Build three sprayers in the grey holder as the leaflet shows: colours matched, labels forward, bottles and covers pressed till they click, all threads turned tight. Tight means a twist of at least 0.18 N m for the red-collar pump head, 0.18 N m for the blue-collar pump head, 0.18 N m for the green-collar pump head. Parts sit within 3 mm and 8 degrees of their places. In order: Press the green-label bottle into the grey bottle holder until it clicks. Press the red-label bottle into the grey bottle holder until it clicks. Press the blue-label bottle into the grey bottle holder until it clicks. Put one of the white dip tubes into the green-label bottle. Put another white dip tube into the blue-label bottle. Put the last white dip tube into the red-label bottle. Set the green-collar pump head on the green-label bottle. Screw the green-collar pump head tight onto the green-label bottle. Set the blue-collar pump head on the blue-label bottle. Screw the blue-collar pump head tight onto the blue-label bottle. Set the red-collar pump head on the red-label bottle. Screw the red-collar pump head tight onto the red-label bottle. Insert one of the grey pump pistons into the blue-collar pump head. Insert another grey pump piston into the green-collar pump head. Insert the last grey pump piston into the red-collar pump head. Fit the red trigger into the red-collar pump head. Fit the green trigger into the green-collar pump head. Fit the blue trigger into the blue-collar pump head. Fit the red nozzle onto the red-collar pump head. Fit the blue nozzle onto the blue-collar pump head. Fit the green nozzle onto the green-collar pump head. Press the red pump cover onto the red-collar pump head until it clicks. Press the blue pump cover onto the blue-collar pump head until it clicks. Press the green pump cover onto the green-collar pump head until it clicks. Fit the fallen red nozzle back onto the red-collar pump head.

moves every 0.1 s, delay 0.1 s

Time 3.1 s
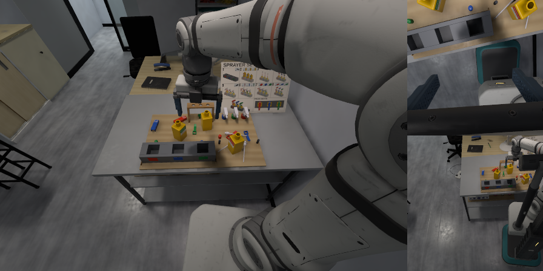C551 R497593346500600500599500489110e540515265

hold
B497500499
B490500497
B480500494
B469500490
B460501486
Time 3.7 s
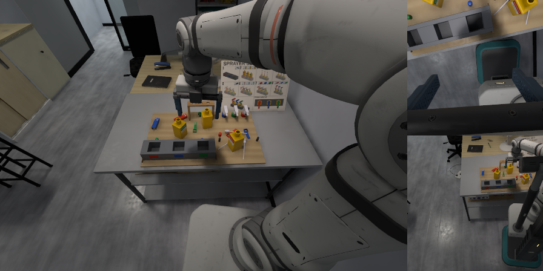C551 R497594345500600500599500489110e539515265

B453501482
B448501480
B445501479
B445501478
B447501478
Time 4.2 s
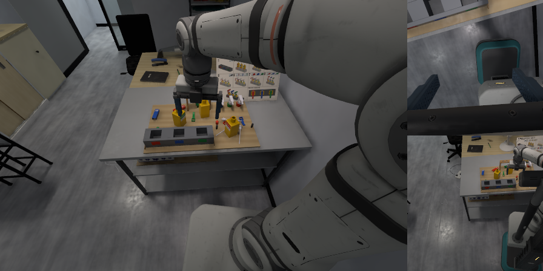C551 R497593346500600500599500489110e540515266

B451502478
B457502480
B466502484
B475502489
B486503494
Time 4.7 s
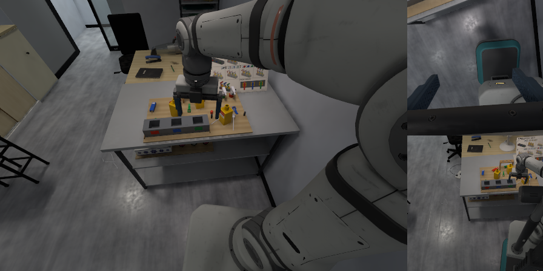C551 R497593346500600500599500489110e540515266

B495503496
B500503490
B500503479
B500503465
R501500500 B500503451
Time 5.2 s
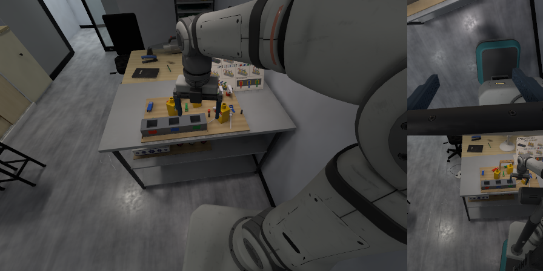C551 R497593346500600500599500489110e540515265

B500503437
B500503424
B500503413
R501500500 B500502404
B499502394
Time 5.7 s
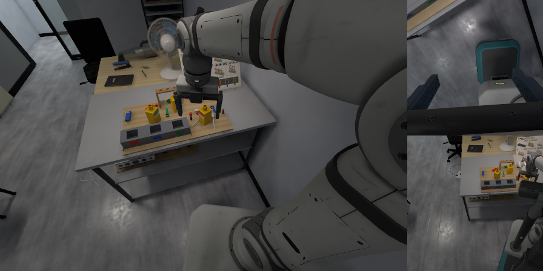C551 R497593346500600500599500489110e540515265

B499503386
R499499499500501500500 B500501382
R501500501 B500501380
B499502380
B499501384
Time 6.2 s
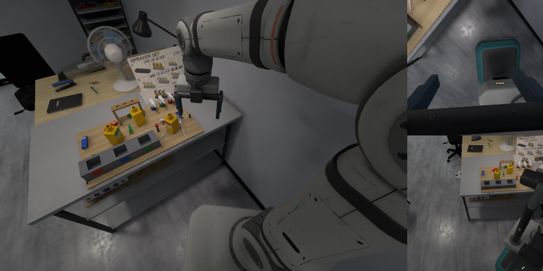C551 R498594346500600500599500488110e540515265

R500499499 B503497393
B501500396
B500501404
B501497418
B501497427
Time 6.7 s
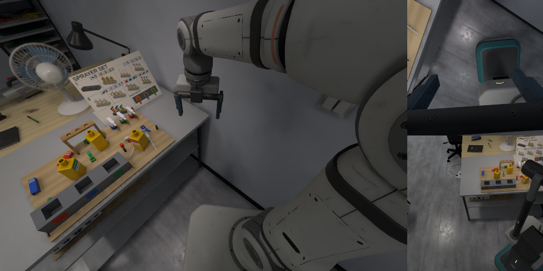C551 R497593346500600500599500488110e539515265

R498500499 B500498436
B501496450
R502501501500499500500 B501497463
hold
R498500499
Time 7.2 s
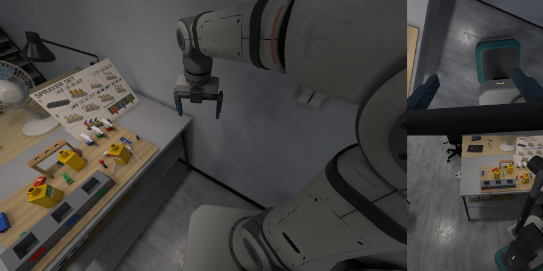C551 R497593346500600500599500489110e540515265

R500500501
hold
hold
R500499499
hold
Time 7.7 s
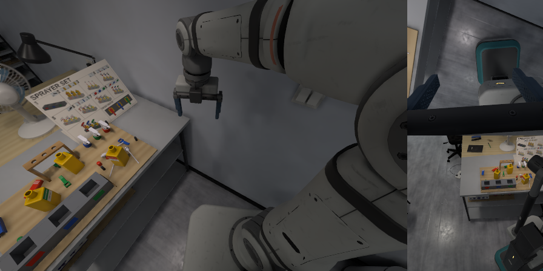C551 R497593346500600500599500489110e539515265

hold
hold
B500500500
B501500502
B504500509
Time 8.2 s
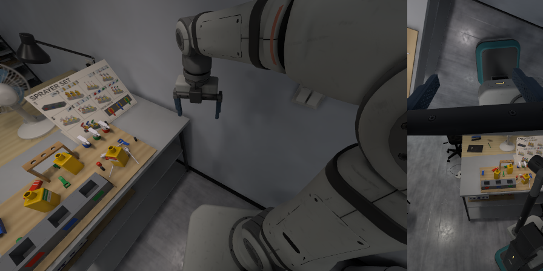C551 R497593346500600500599500489110e540515265

B509500519
B515501533
R499500501 B520501550
B525502564
R499500499 B531503578
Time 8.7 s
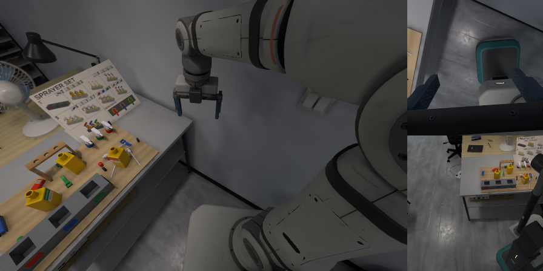C551 R497593346500600500599500489110e539515266

B536504590
B540505600
R499500501 B542506609
R499500500500499500500 B546509617
B548510620
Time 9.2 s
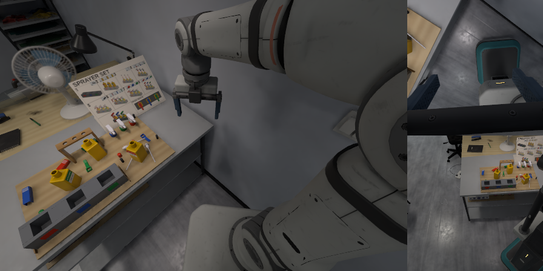C551 R496593345500600500599500489110e539515266

B549510618
B549511619
B553515616
B552514606
B546508592
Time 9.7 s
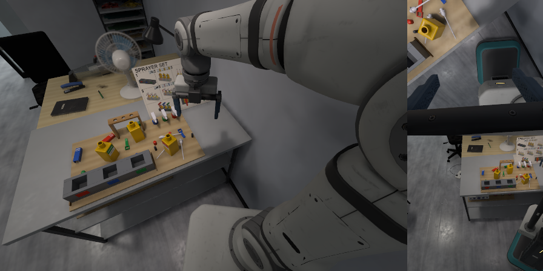C552 R497594345500600499599500489110e541515263

B547512586
B545515576
B540510569
B538512564
B535515555
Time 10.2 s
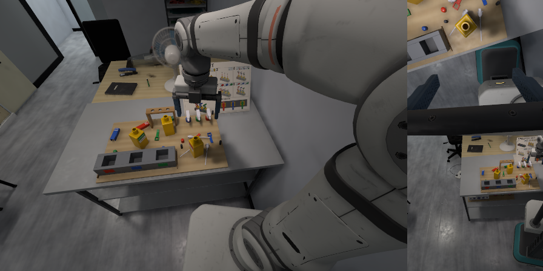C551 R496593346499600501599501490110e538516267

R496504505 B528513552
B523514547
R502498498 B520517532
B515516525
R501499499500501500500 B510516516
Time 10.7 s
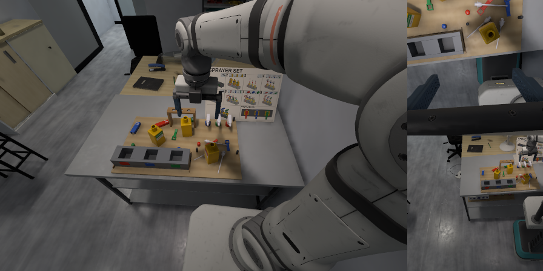C551 R497594345500600500599500489110e540515265

R503498498 B505518503
R499501502
hold
hold
hold
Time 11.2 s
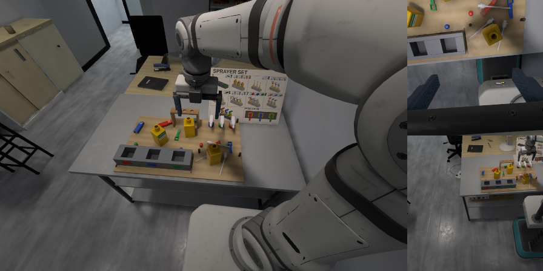C551 R497593346500600500599500489110e539515266

hold
hold
hold
R494505504500497500500 B500500500
R487511509499493500492
R476521516498488500500
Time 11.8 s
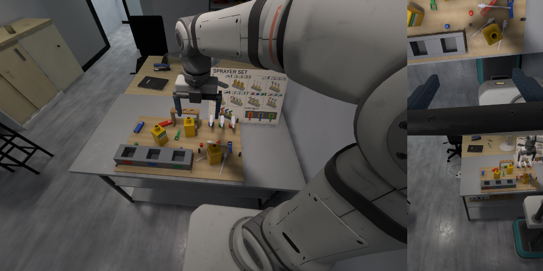C551 R495594347500600500600500491110e538516269

R469529521498483500481
R462535525498479500500
R458538528499478500480
R456539529499477500500
R456540529500477500490
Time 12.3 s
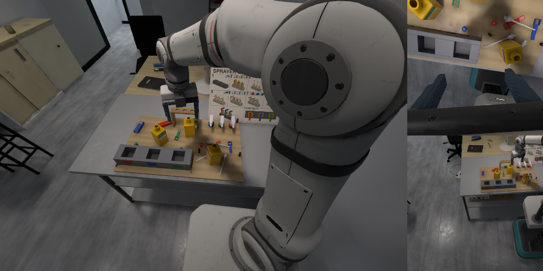C551 R478610358501600497597500524081e523521290

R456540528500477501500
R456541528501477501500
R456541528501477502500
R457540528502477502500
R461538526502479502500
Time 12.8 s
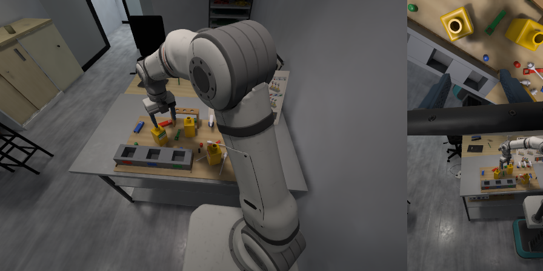C551 R456631373501600497580501560073e505535310

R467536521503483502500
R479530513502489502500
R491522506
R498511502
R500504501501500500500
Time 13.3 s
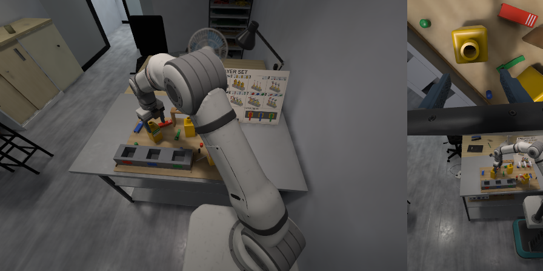C551 R444647381500600500565500576073e496545317

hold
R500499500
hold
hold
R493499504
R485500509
